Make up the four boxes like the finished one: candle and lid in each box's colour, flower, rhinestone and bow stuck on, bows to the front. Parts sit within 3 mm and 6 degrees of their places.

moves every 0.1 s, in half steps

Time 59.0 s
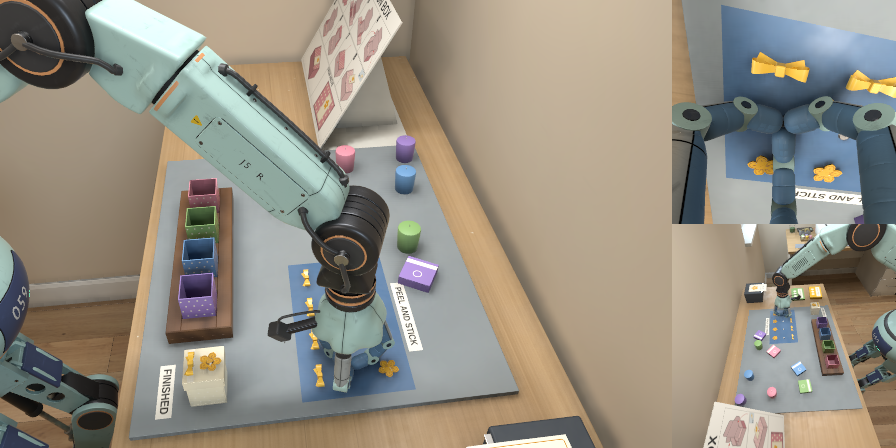C541 R505662365500600500521500598004t500490632i508504632m491505632e436549381

R501504498
hold
hold
R498502499
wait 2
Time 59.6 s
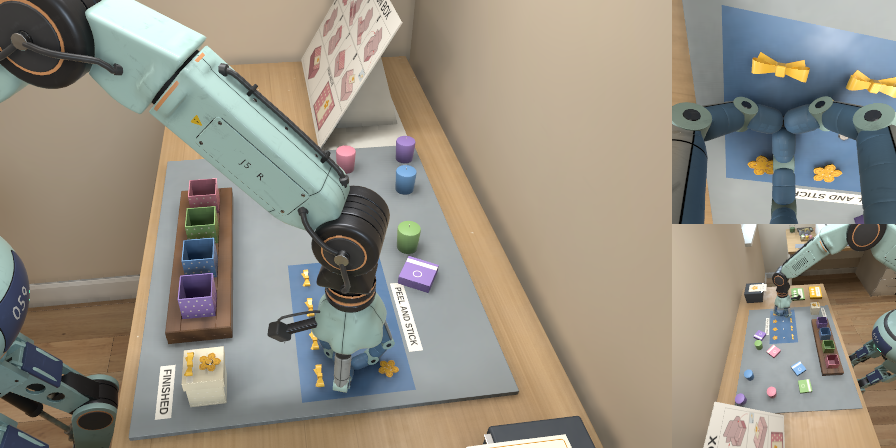C541 R505662365500600500521500598004t500490632i508505632m491505632e436549381

R500500500
hold
R500500500
Rt500510493m514492489
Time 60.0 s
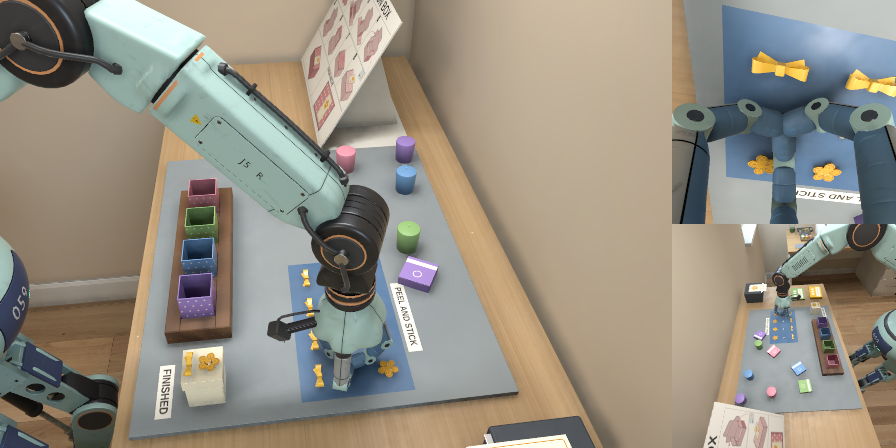C541 R505662365500600500521500598000t500493630i506502630m494503630e436549381

R500498500
R500496500t500502503i498500503m501499503
R501494498m502499503
Rt500501501i499500501m501499501
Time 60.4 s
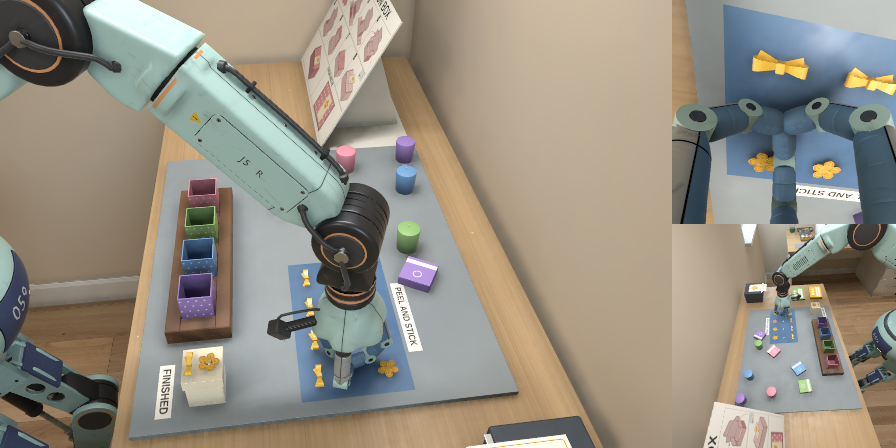C541 R505661365500600500521500598000t500493633i507503633m494504633e436548381

R500500500t500504497i494497496m506496496
Rt500506495i492496494m507495494
Rm508495494
Rt500506496i492496494
R500496500t500503497i496498496m504498496
R500494500t500496499i503502499m497502499
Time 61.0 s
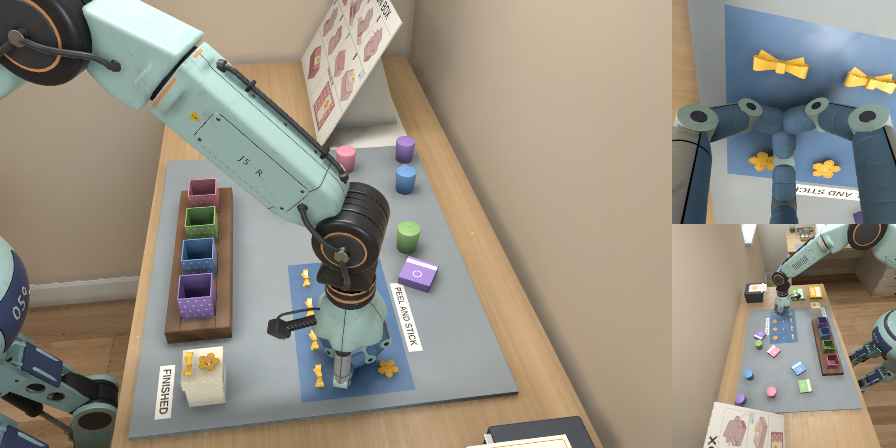C541 R505661365500600500521500598000t500493633i506503633m494503632e436548381

R500490500t500490500i508505500m491505500
R500490500i508505500
R500492500t500494500
hold
